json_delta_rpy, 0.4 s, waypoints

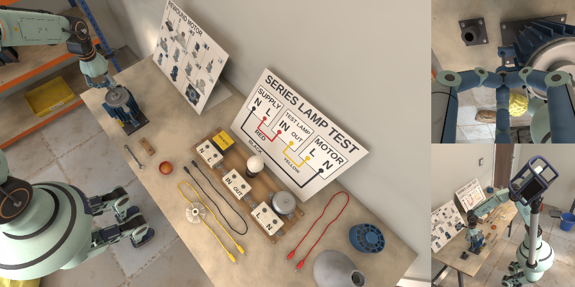R 385 256 154, 1 0 -100, -61 -79 0, 4, tips 0 -10 132, 9 6 132, -9 5 132. Base. Camera 328 -475 865, 28 33 -90, 76 -65 0

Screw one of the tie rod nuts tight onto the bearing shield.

{"arm": {"position": {"x": 0.4, "y": -1.1, "z": 0.0}, "rotation": {"roll": 0.1, "pitch": -0.1, "yaw": 1.3}, "thumb": {"thumb_x": 0.0, "thumb_y": -1.0, "thumb_z": 0.0}, "index": {"index_x": 1.0, "index_y": 1.0, "index_z": 0.0}, "middle": {"middle_x": -1.0, "middle_y": 1.0, "middle_z": 0.0}}}
